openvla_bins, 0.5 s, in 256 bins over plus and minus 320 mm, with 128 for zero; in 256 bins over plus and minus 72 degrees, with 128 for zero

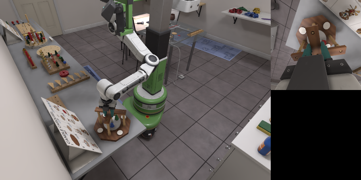R -166 153 1020, -2 75 66, -99 -10 9, 34. Base. Camera 1718, 1 -75 -66

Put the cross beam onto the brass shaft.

128 129 129 128 128 128 124 128 128 128
